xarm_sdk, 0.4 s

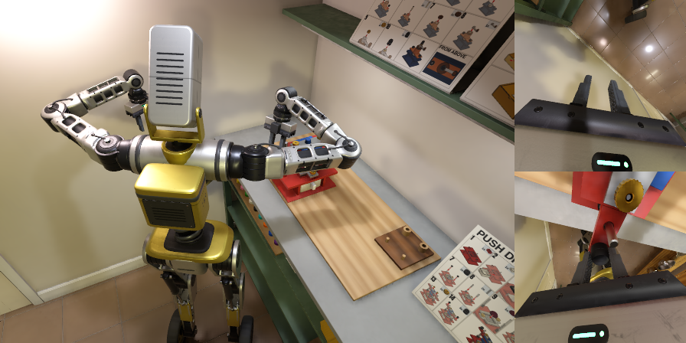R 291 -274 244, -23 13 -97, -50 -87 0, 31. L 389 279 244, -1 0 -100, -87 50 1, 32. Base. Camera -680 -305 987, 74 8 -66, 11 -99 0
right.set_servo_cartesian([290.7, -273.5, 243.8, -180.0, 15.1, -29.7])
right.set_gripper_position(239)
left.set_servo_cartesian([389.5, 279.2, 243.6, 179.6, 0.0, -119.9])
left.set_gripper_position(246)
base.move(0.0, 0.0, 0.0)

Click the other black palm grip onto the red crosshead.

right.set_servo_cartesian([290.4, -274.4, 238.5, -180.0, 15.0, -29.7])
right.set_gripper_position(164)
